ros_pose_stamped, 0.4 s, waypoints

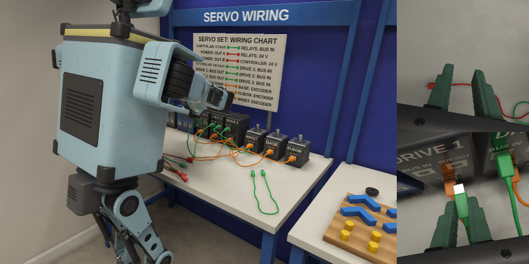R 541 85 109, 51 0 -86, 1 -100 0, 15. L 391 400 219, 30 -4 -95, -14 -99 0, 25. Base. Camera -540 -809 566, 72 60 -34, 64 -77 2
right_pose: {position: {x: 0.5411, y: 0.0854, z: 0.1086}, orientation: {x: -0.964, y: -0.002, z: -0.267, w: 0.001}}
right_gripper: {position: 0.0147}
left_pose: {position: {x: 0.3910, y: 0.3996, z: 0.2190}, orientation: {x: 0.986, y: -0.068, z: 0.152, w: 0.011}}
left_gripper: {position: 0.0247}
base: {forward: 0.0000, left: 0.0000, turn_left: 0.000}

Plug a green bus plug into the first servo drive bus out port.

right_pose: {position: {x: 0.5634, y: 0.0824, z: 0.1104}, orientation: {x: -0.965, y: -0.002, z: -0.262, w: 0.000}}
right_gripper: {position: 0.0000}
left_pose: {position: {x: 0.3912, y: 0.3997, z: 0.2188}, orientation: {x: 0.986, y: -0.068, z: 0.152, w: 0.011}}
